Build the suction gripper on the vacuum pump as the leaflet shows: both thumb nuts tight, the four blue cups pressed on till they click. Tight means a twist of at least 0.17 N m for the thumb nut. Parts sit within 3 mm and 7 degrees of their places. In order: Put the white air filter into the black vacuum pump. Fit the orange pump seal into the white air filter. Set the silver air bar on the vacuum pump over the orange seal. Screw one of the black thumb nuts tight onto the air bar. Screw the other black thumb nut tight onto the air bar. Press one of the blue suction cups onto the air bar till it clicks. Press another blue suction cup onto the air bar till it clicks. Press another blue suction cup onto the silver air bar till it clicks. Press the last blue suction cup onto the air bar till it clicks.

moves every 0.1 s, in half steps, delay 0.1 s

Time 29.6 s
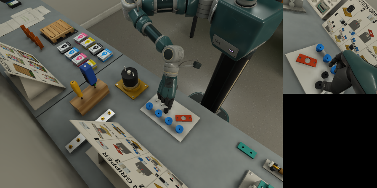C555 R525672354504600499476499403028t515517624i515577626m506544574r490540566l479539560e483608446

R560532453501476504500
R540526471502484502500e510510453
R518514488e504504482
Re500500498
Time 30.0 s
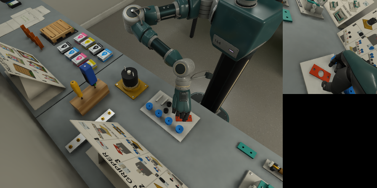C555 R537678343501600501495501400028t515517624i515577626m506544574r490540566l479539560e485612429

hold
hold
hold
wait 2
Rt500497501i499504501
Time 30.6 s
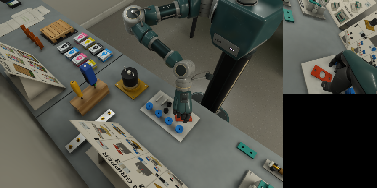C555 R538679343501600501496501400028t515517624i515577626m506544574r490540566l479539560e485612429

Rt500488501i499514501
Rt500479500i500522499
Rt500476498i501523497
Rt500482497
Rt500491498
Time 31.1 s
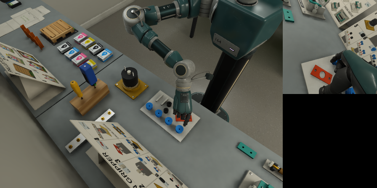C555 R538679343501600501496501400059t515497625i515599625m506544574r490540566l479539560e485612429

hold
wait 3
Rt500504501i499496501
R504502499t500512502i499487502
R504506499t500515501i499483497
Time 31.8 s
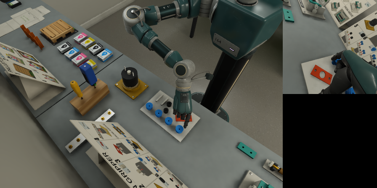C555 R538679343501600501496501400068t515490623i515603624m506544574r490540566l479539560e485612429

R502510498t500514496i500486495
R502512500t500511491i501489487
R502512500t501512484i502490486
R502512498t501509486i500497492
